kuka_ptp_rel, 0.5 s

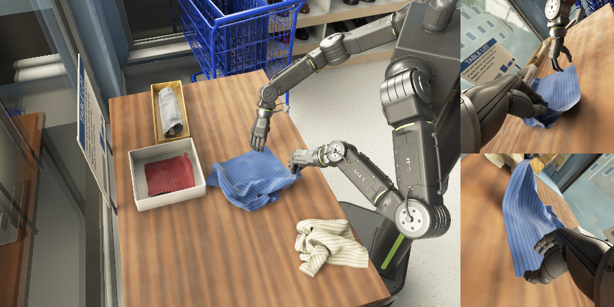R joints 56 2 -90 49 102 -45 -66, 485 102 833, -1 3 -100, -11 99 3, 42, tips 12 12 104, 17 67 106, 3 67 105, -10 67 102, -23 69 92. L joints -44 50 -7 143 -9 -48 52, 307 241 932, 21 -2 -98, -98 8 -21, 0, tips 14 -32 106, 19 -43 106, 4 -42 107, -11 -38 102, -24 -40 92. Torso joints 840. Base. Camera 124 1065 1906, 31 -60 -74, -90 -43 -3

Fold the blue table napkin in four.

R: PTP_REL {A1 -1.10, A2 -2.23, A3 -1.09, A4 -4.70, A5 3.04, A6 0.23, A7 -5.06}
L: PTP_REL {A1 0.03, A2 -0.03, A3 -0.04, A4 -0.06, A5 -0.03, A6 0.04, A7 -0.01}
